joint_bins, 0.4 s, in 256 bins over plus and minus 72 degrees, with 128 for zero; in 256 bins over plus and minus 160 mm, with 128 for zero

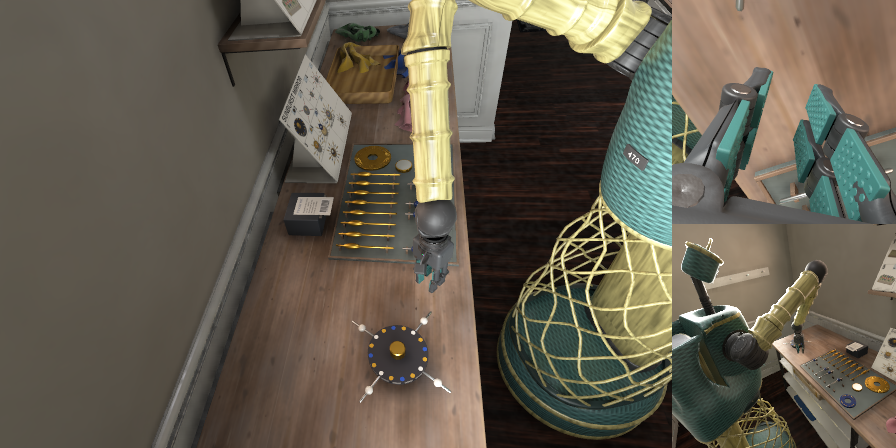R joints 120 8 32 114 -72 -33 49, 623 -15 73, 1 0 -100, 50 -86 0, 30. Torso joints 720. Camera 869 554 966, -4 -68 -73, -97 20 -13

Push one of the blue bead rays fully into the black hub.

136 127 110 139 128 146 180 67 128
